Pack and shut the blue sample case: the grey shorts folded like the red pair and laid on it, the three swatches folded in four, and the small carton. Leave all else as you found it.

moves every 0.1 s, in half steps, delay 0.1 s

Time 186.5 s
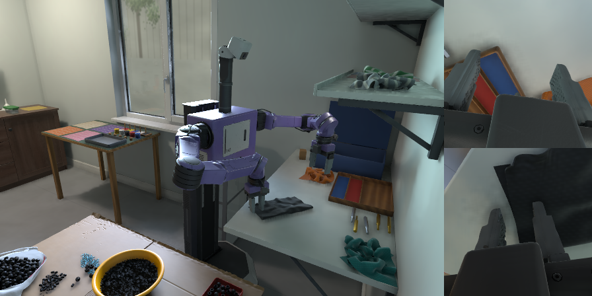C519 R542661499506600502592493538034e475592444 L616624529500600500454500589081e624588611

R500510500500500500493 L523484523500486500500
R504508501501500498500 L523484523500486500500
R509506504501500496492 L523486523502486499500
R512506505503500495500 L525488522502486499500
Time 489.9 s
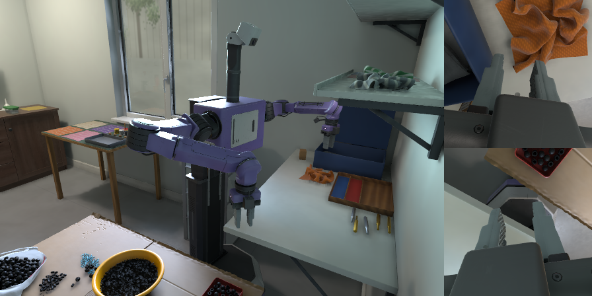C519 R521638441500600500403500475034e440562447 L650622599502600499414501449033e596578663

L468500490501508504500
hold
hold
L500502500
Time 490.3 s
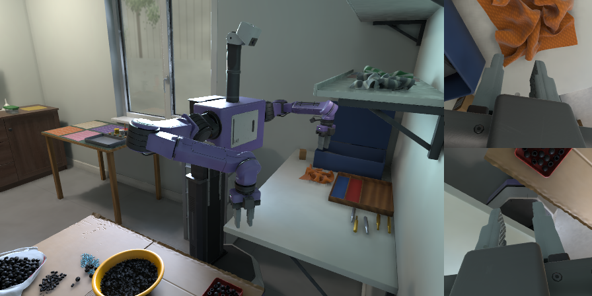C519 R521638441500600500403500475034e440562447 L644622597500600500412500453033e594578664

L496504499500502500500
L475518492499506502500
L453532486498512507500
L435546481496518509500
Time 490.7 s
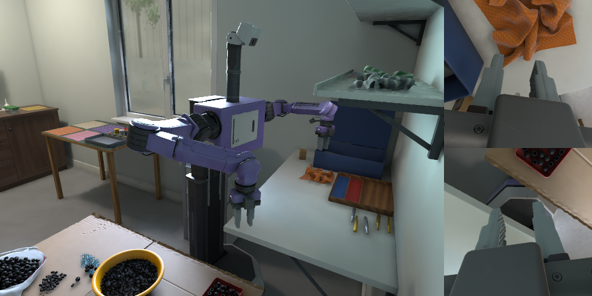C519 R521638441500600500403500474034e440562447 L642623597499600500411499455033e594578664

L430548480496520509500
L430550480496520509500
L430550480498518509500
L432558479498514507500
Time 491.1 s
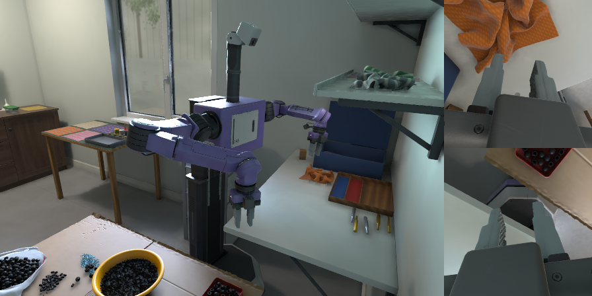C519 R521638441500600500403500475034e440562447 L630632593494600498406493466033e590579666

L436564478497512505500
L438570478497510503500
L440568479499508502500
L459546486
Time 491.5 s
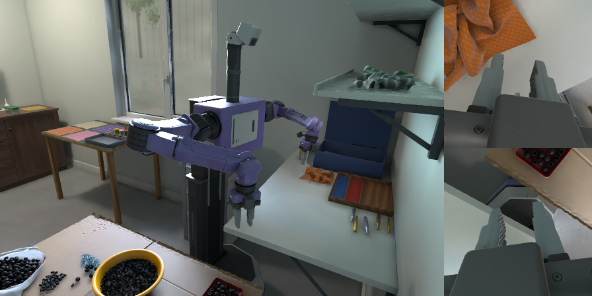C519 R521638441500600500403500474034e440562447 L618644589491600498404490473033e589580666

L479522493
hold
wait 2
R500498500 L500500500
R500492500e500490500 L500502500e500496500
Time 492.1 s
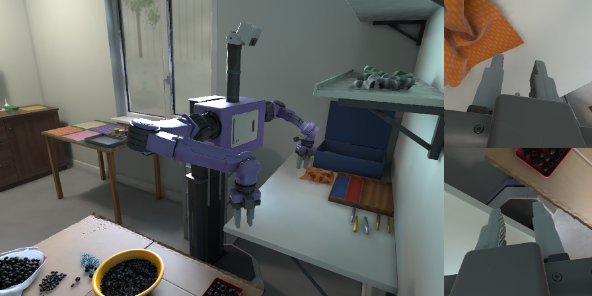C519 R521638441500600500403500474034e440562447 L614648588490599498404490474033e589580666

R500482500e500480500 Le503486497
R500472500e502470499 Le505474496
R500466500e500464500 Le509464495
R500460500e500458500 Le511460495
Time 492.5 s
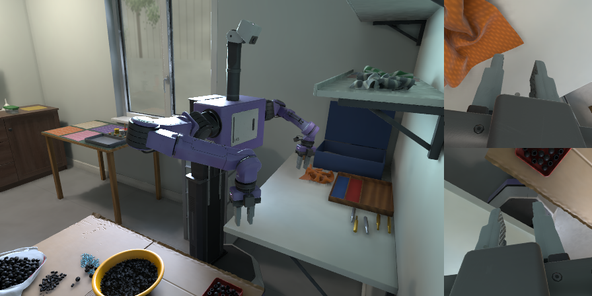C519 R522636441500600500403500474034e440559447 L614648588490599498404490474033e590578666

R500456500e500456500 Le513456494
R501454502e500454500 L500500500e514454492
R499456502e500454500 Le516452491
R498460501e500456500 Le516456491
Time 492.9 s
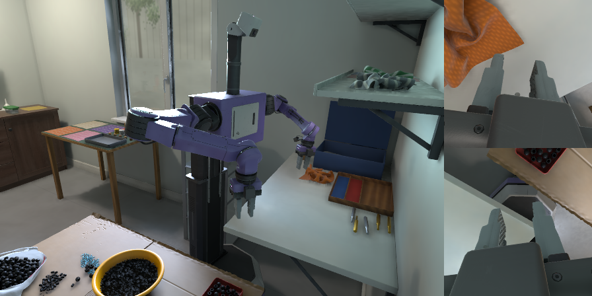C519 R522628441500600500403500475034e440551447 L614648588490599498404490474033e592571665

R500466500e500464500 L500498500e512464492
R500476500e502474499 Le509474495
R500484500e500484500
Re500494500
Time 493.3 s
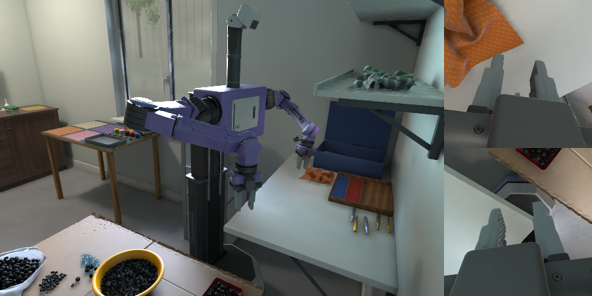C519 R521622441500600500403500474034e440545447 L614648588490599498404490474033e595564663

hold
R500500500
hold
hold
L499518496500506492500
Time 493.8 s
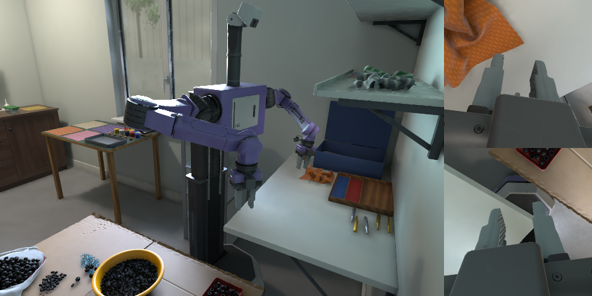C519 R521621441500600500403500475034e440544447 L614648588490599498404490474033e595562663

L498538492502510485500
L497554490504512478500
L497554490506510478500
L498548494503508482500
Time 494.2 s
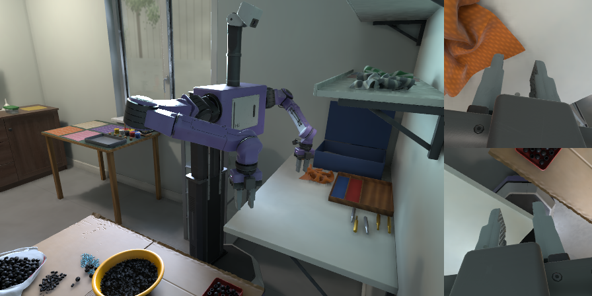C519 R521621441500600500403500475034e440544447 L614654587497600499402497479033e599562661

L499538496
L500526500
L500516500
L500512500
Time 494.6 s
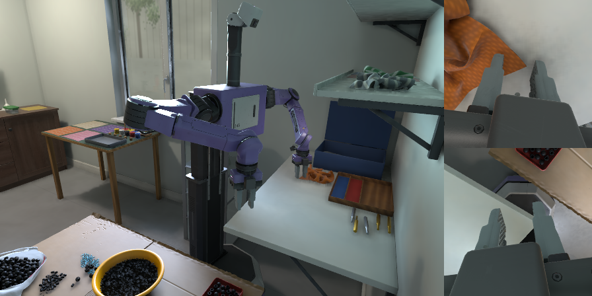C519 R521621441500600500403500474034e440544447 L614661586505600501402505482033e606561656

L500510500500500500494
L504506499499500498500
L507504502499500498492
L511502501501500496500
